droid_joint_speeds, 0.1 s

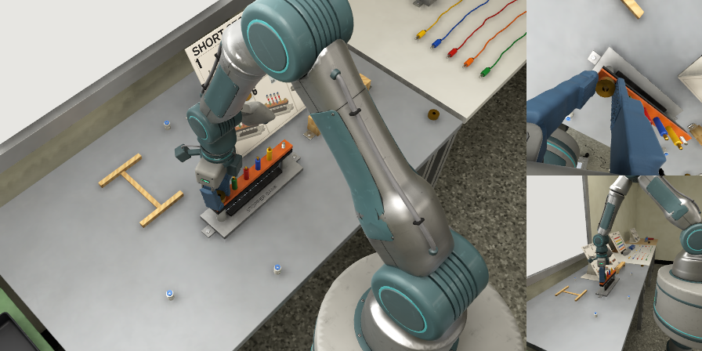R joints -4 38 119 1 23 155, 500 34 101, 1 0 -100, 47 -88 0, 25. Torso joints 276. Camera -98 416 1187, 43 -36 -82, -64 -77 0

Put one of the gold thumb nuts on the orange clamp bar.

[0.00, 0.00, 0.00, -0.01, 0.00, 0.03, 1.00, 0.000]
